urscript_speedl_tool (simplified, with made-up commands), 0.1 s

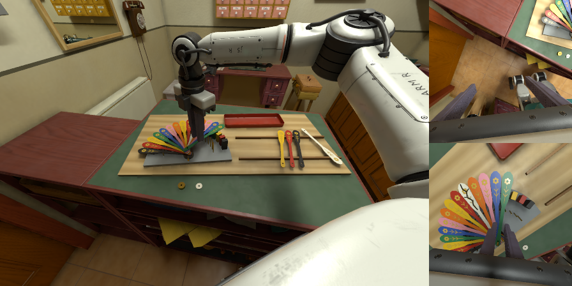R -58 340 389, 0 100 0, 71 0 -71, 18. L -408 139 78, 0 100 0, 91 0 41, 128. Base. Head -24 44. Camera 430, 0 69 72, 100 0 0

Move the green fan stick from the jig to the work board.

right: speedl(in_tool([-0.003, 0.003, 0.011, 0.00, 0.00, 0.00]), a=5)
right: rq_move(218)
left: speedl(in_tool([0.000, 0.000, 0.000, 0.00, 0.00, 0.00]), a=5)
left: rq_move(0)
set_base([0.000, 0.000, 0.00])
set_head([0.00, 0.00])
